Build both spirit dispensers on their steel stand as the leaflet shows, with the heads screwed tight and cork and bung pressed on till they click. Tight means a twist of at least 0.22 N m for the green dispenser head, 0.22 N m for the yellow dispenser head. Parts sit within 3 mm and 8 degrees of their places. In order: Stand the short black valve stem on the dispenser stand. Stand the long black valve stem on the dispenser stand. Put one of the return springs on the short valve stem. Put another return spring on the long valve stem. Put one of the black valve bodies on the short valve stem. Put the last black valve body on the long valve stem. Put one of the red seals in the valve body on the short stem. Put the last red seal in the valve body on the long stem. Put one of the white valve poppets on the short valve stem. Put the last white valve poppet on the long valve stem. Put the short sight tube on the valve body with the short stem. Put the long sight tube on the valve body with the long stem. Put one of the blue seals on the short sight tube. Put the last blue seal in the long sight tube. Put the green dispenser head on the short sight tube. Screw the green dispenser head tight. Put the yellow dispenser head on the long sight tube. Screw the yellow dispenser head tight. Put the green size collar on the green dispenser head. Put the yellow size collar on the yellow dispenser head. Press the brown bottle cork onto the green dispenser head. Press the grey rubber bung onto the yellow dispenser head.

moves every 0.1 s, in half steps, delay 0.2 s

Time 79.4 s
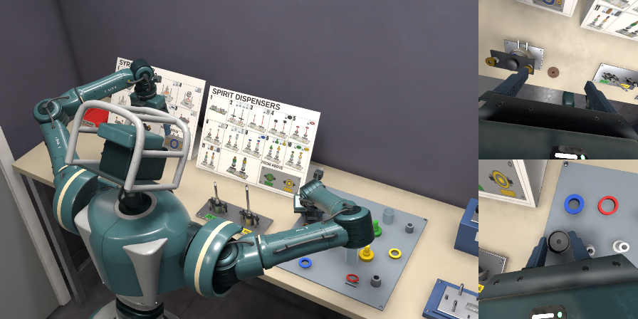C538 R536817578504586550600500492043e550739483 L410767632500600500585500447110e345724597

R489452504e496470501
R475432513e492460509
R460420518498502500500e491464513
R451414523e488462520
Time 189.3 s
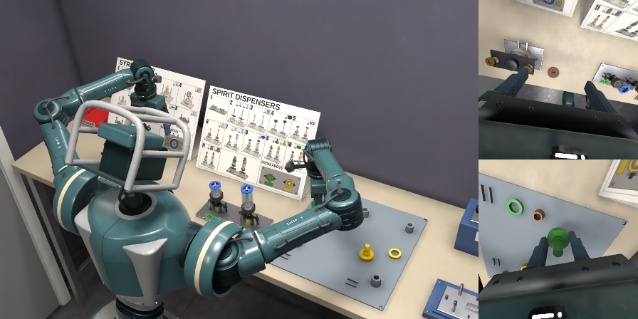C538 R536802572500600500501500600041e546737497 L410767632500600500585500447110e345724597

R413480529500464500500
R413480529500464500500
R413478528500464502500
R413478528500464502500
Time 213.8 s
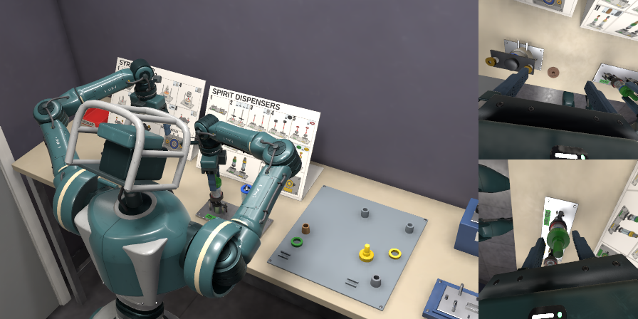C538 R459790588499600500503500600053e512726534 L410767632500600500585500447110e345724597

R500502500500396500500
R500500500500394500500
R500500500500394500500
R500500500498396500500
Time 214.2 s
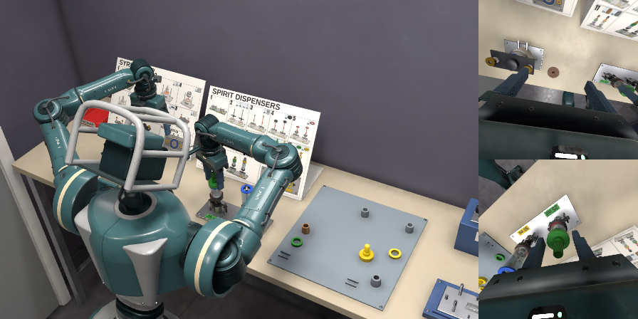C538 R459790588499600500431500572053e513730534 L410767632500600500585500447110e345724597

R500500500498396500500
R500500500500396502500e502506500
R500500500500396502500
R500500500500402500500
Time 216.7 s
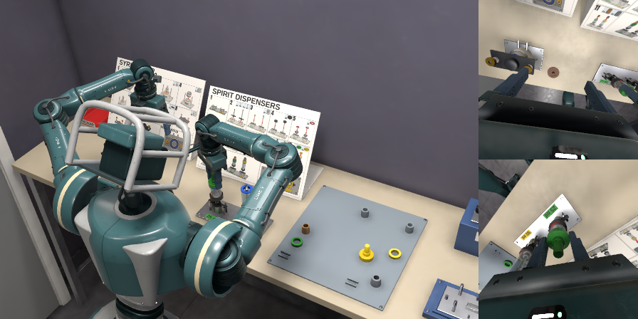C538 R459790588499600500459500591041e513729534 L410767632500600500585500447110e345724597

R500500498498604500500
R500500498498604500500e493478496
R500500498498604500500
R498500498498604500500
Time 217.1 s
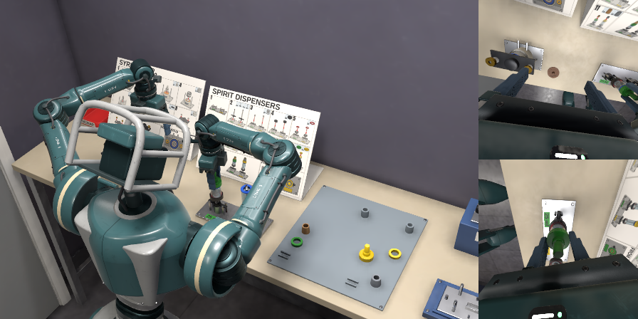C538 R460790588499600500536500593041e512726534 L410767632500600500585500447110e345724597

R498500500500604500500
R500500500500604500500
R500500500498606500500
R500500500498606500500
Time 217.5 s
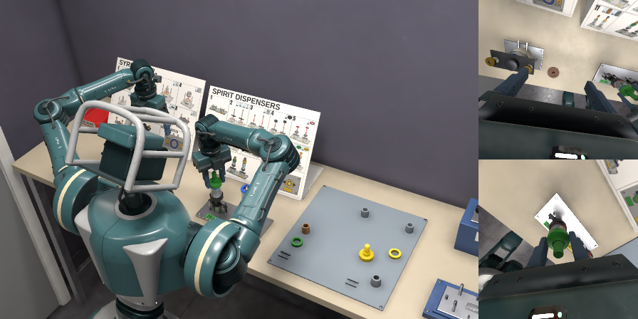C538 R460790588499600500592501540041e510722533 L410767632500600500585500447110e345724597

R500500500500604500500e487474495
R500500500500604500500
R500500500500604500500
R500500500500604500500
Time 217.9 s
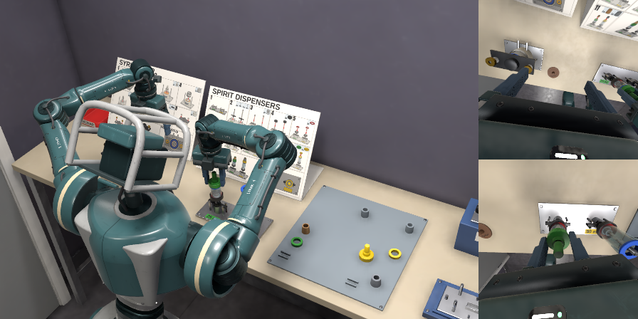C538 R460790588499600499593501462041e508717532 L410767632500600500585500447110e345724597

R500500500500604498500
R500500500500604498500
R500498500498604500500
R502498500498604500500
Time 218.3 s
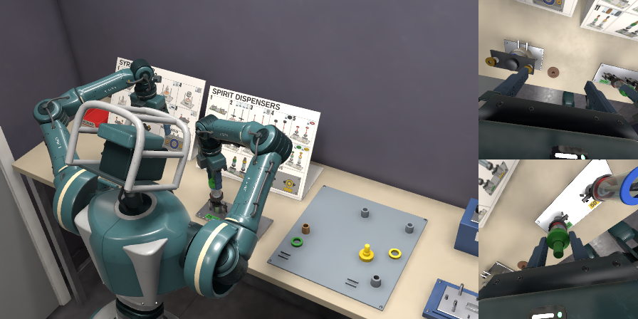C538 R459790588499600500538500408041e505712532 L410767632500600500585500447110e345724597

R500498500500604498500e471470494
R500498500500598498500
R502498500500562500500
hold
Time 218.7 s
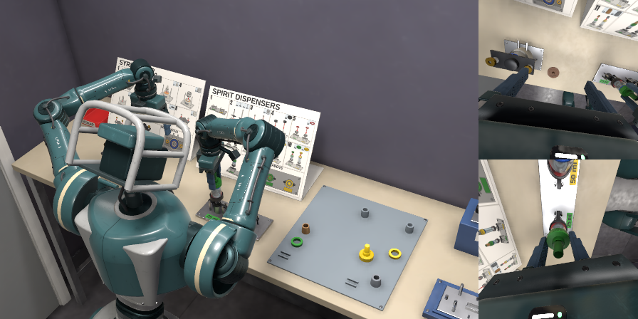C538 R459790588499600500461499408041e500707531 L410767632499600500585500447110e345724597

hold
R500500500500500498500
hold
hold
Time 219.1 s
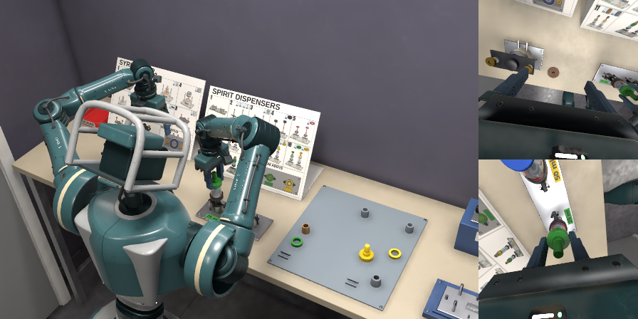C538 R459790588498600500438499422041e498705530 L410767632500600500585500447110e345724597

R502498500500500500512
hold
hold
hold
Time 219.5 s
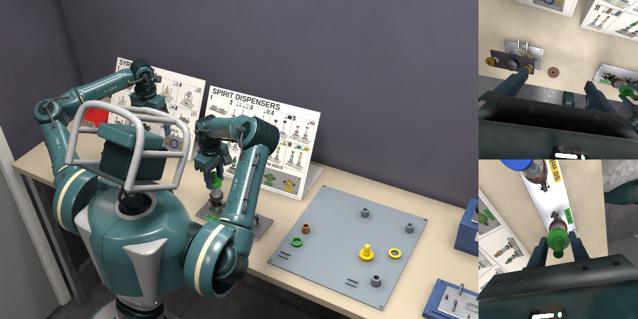C538 R459790588499600500438499422041e498705530 L410767632500600500585500447110e345724597

R498502500500492500500
R500502500500456500500
R500500500500418500500
R500500500500402500500
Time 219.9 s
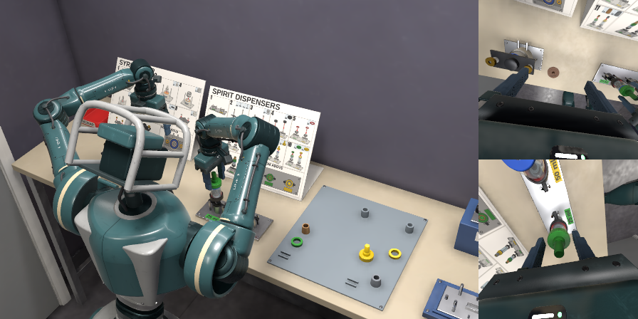C538 R459790588499600500439499420053e498705530 L410767632500600500585500447110e345724597

R500502500500398500500
R500502500500396500500
R500500500500396500500
R500500500500398500500
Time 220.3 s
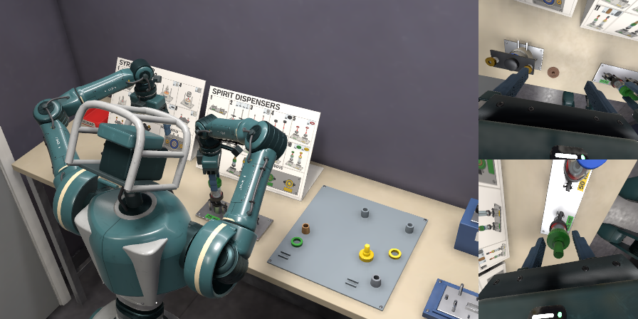C538 R460790588499600499504500400053e503710531 L410767632500600500585500447110e345724597

R500500500500398500500
R500500500500398502500
R500500500502398502500
R500502500502398500500e510514502
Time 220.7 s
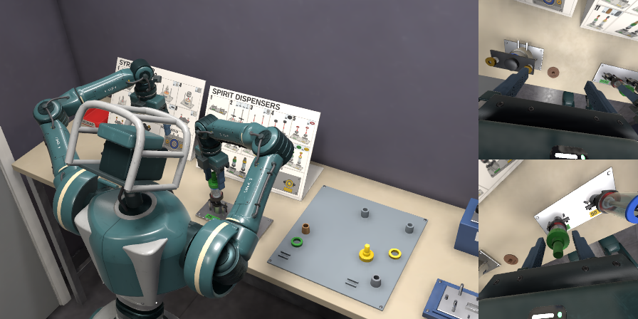C538 R460790588500600499573500432053e507716532 L410767632500600500585500447110e345724597

R498502500500396500500
R498500500500396500500
R500500500500398500500
R500500500500398500500
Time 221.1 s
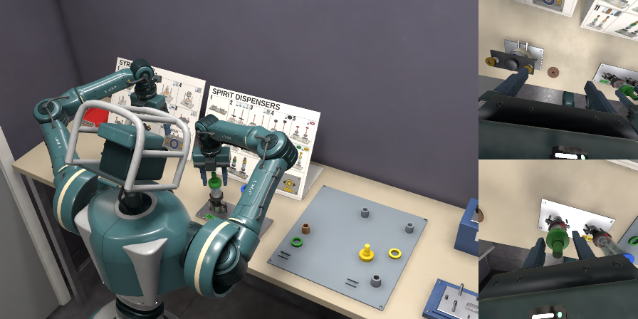C538 R459790588499600499600501503053e509720533 L410766632500600500585500447110e345724597

R500500500500398502500
R500500500500398502500
R500500500500398500500
R500500500502396500500
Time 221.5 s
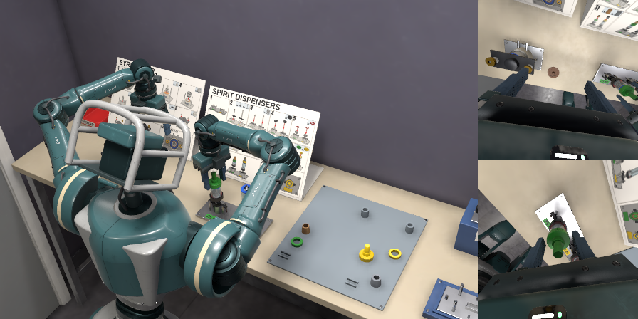C538 R459790588499600499569501573053e511725534 L410767632500600500585500447110e345724597

R500502500500396500500e504512501
R500500500500398500500
R498500500500398500500
R500500500500396500500
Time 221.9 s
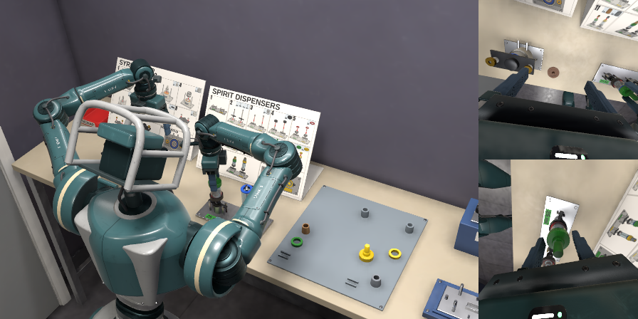C538 R460790588499600500497500600053e512728534 L410767632500600500585500447110e345724597

R500500500500396502500
R500502500500398502500
R500500500500406500500
R500500500500440500500
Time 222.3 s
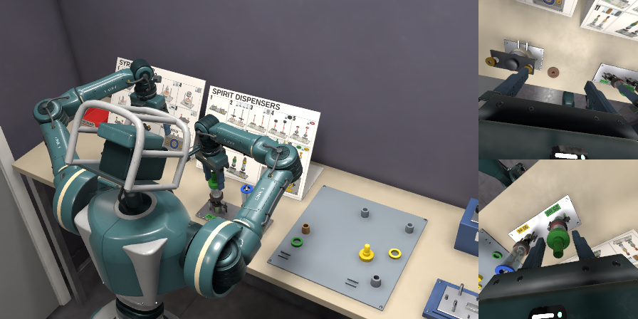C538 R459790588499600500428500569053e513731534 L410767632500600500585500447110e345724597

hold
hold
hold
R500500500500500500484
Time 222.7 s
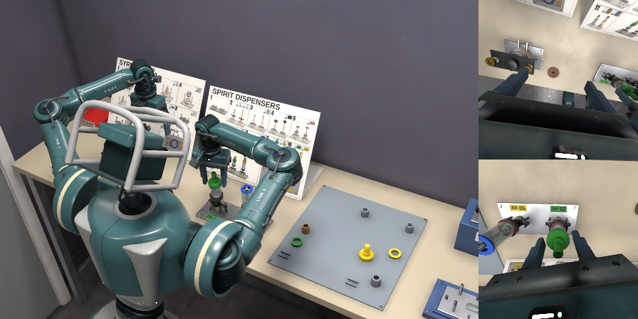C538 R459790588499600499405499530053e514733535 L410767632500600500585500447110e345724597

hold
hold
hold
hold
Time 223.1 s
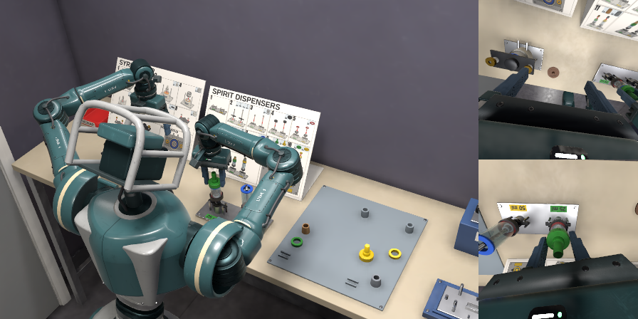C538 R459790588499600499405499530041e513733535 L410767632500600500585500447110e345724597

hold
R500500500500526500495e498490500
R500500500500568498500
R500500500500598498500
R500500500500608500500
R502500500500608500500
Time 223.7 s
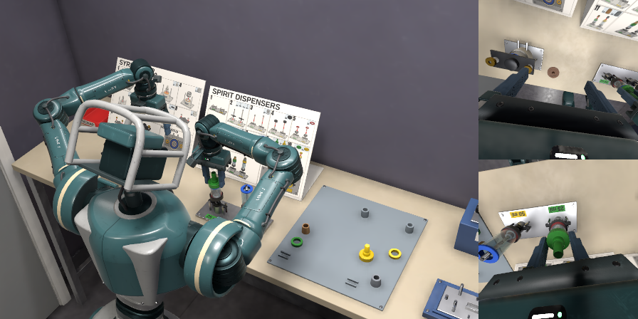C538 R459790588499600500414499552040e513732535 L410767632500600500585500447110e345724597

R500500500498608500500e494484499
R500500500498610498500
R500500498498610498500
R500500498500608500500
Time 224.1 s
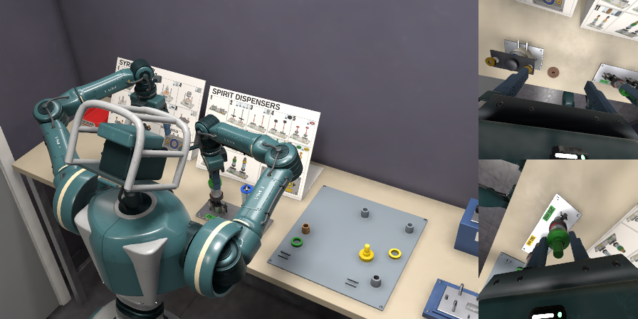C538 R459790588499600500479500598040e513729534 L410767632500600500585500447110e345724597

R500500498500608500500e495480497
R500500500498608500500
R500500500498610500500
R500500500498610500500
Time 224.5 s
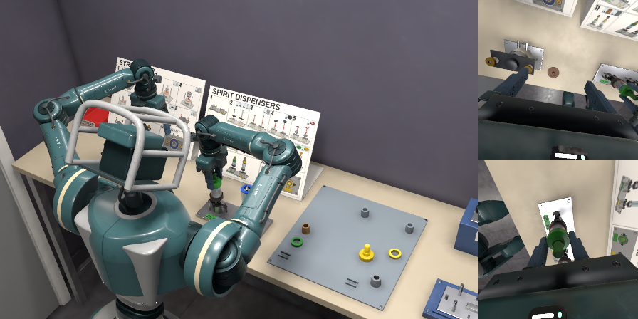C538 R460790588499600500558500582040e512725534 L410767632500600500585500447110e345724597

R500500500500608500500
R500500500500608500500e489474496
R500500500500610500500
R500500500500596500500
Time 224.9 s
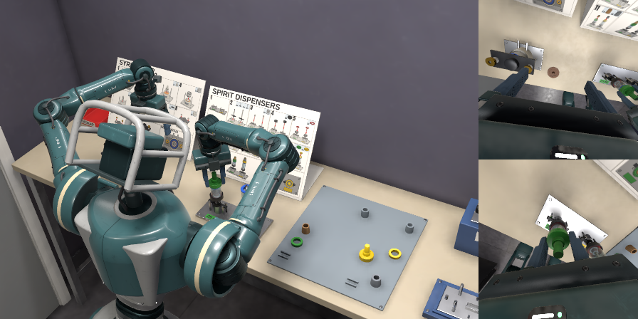C538 R459790588499600500599501513040e510721533 L410767632500600500585500447110e345724597

R500500500498568500500
R500500500498544500500
R500500500500528500500
R500500500500516500500
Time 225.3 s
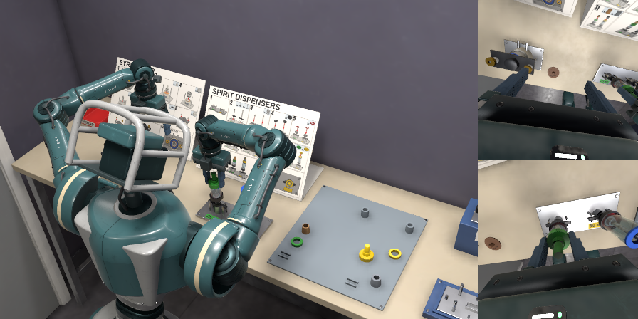C538 R459790588499600500586501449040e508717533 L410767632500600500585500447110e345724597

hold
hold
R500500500500502500513
hold
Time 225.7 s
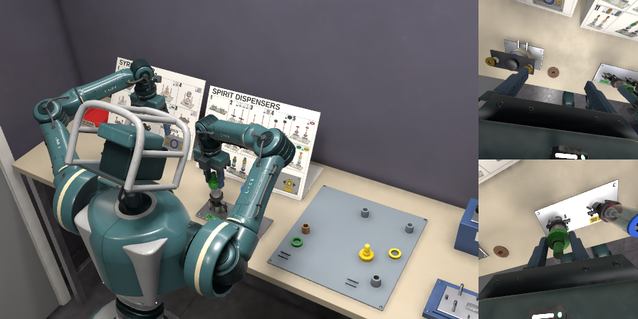C538 R459790588499600499579500438040e507717532 L410767632500600500585500447110e345724597

hold
hold
hold
hold
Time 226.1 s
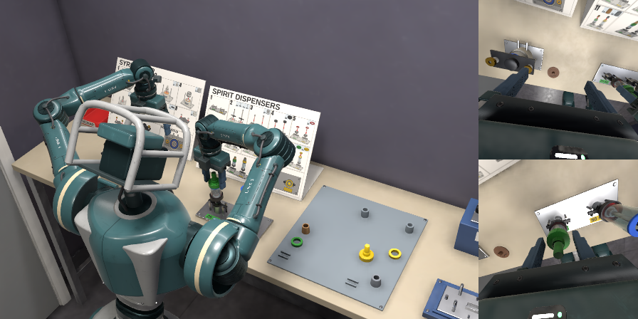C538 R459790588499600499578500438053e507717532 L410767632500600500585500447110e345724597

R500500500500500500480
hold
hold
hold
hold
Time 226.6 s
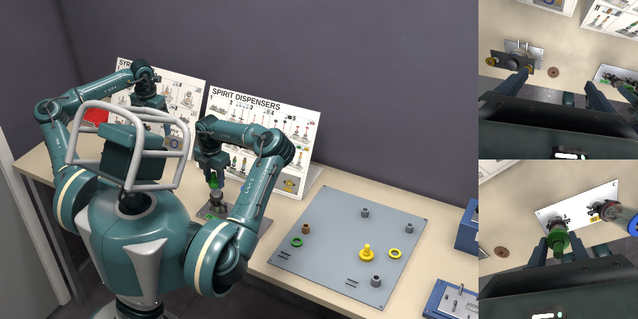C538 R459790588499600499578500438041e507716532 L410767632500600500585500447110e345724597

hold
R500500500500506500490
R500500500500518500500
R500500500500532498500
R500500500500540498500
R500500500500538500500
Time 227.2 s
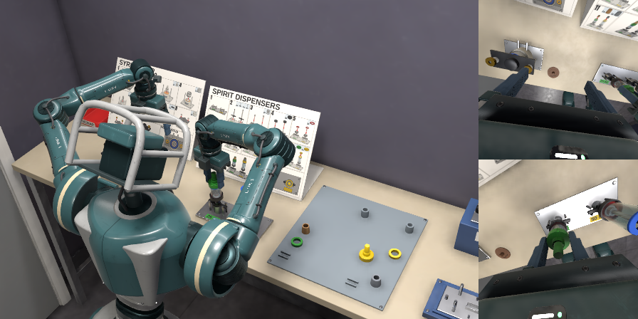C538 R459790588499600499576500434040e507716532 L410767632500600500585500447110e345724597

R502500500500528500500
R502498500500518500500
hold
hold
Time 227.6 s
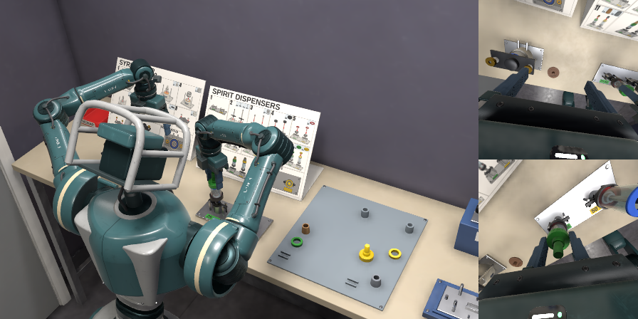C538 R459790588499600500558500419041e506715532 L410767632500600500585500447110e345724597

hold
hold
R500500500500504500513
hold
hold
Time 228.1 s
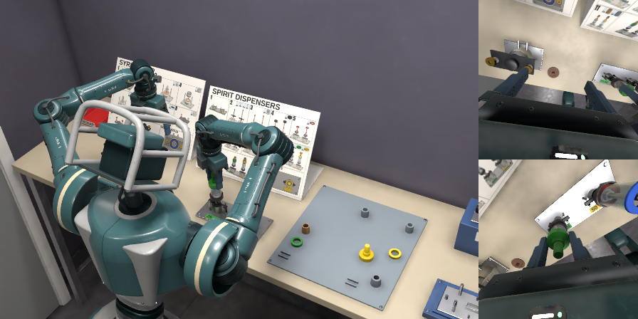C538 R459790588499600500556500417040e506715532 L410767632500600500585500447110e345724597

hold
hold
hold
R500482500
R500464500
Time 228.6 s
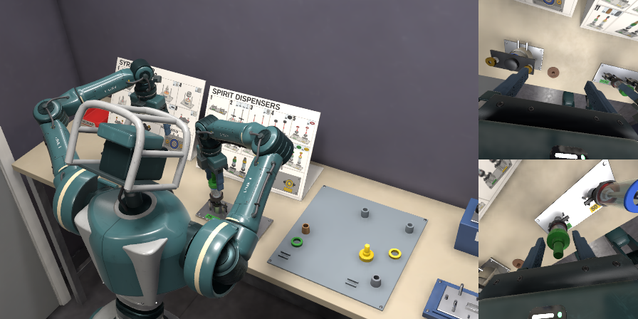C538 R459790588499600500555500416053e506714532 L410767632500600500585500447110e345724597

R502448502
R505442507500496500500
R519458518498488500500
R534484523498480500500
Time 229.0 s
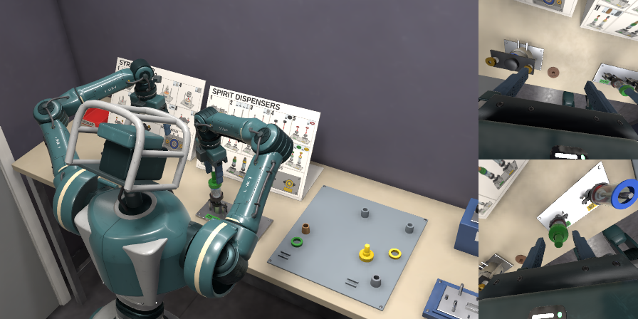C538 R460782588499600500555500417053e506712531 L410767632500600500585500447110e345724597

R556500503500472500500
R576504478500468500500
R583504461500466500500
R585506460500464500500
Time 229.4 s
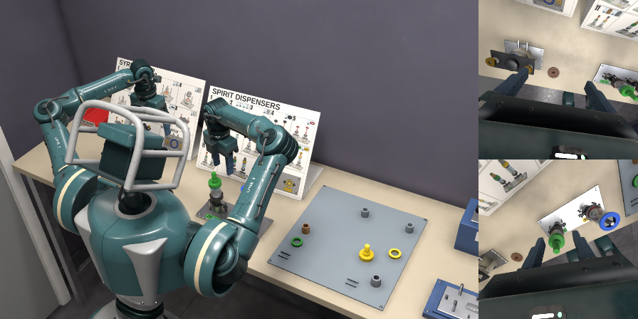C538 R469778590499600499569500427053e509712529 L410767632500600500585500447110e345724597

R587506460500464500500e562502447
R587506460498464500500
R587504460498464500500
R588504458500464500503
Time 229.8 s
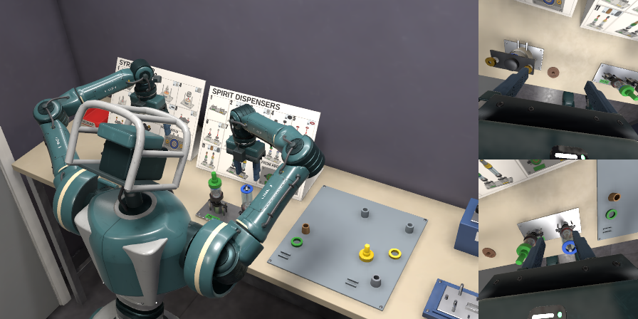C538 R488779581499600500586500448053e524713518 L410767632500600500585500447110e345724597

R588504458500464500500
R585504460498464500500
R587506460498464500500
R587506460500464500500
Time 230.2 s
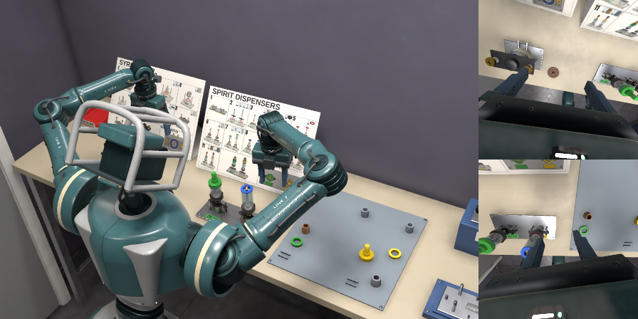C538 R508780572500600499597500474056e536716505 L410767632500600500585500447110e345724597

R585508460500464500500e530516441
R584510458500464498500e525516444
R582514457500464498500e523520445
R578520456500464500500e521524447
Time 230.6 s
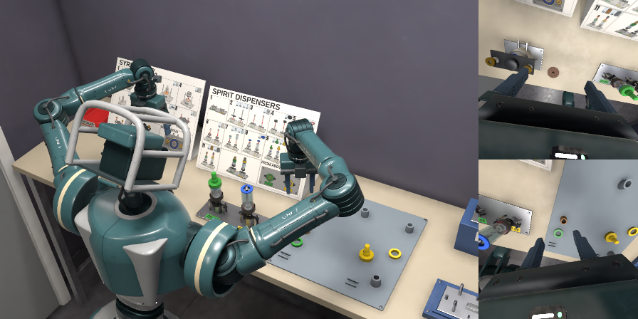C538 R527782563500600499600500501056e544721492 L410766632500600500585500447110e345724597

R576526456500464500500e516522448
R573532453500464500500e514524450
R569536452500462500500e514530452
R567544450498462500500e511532455
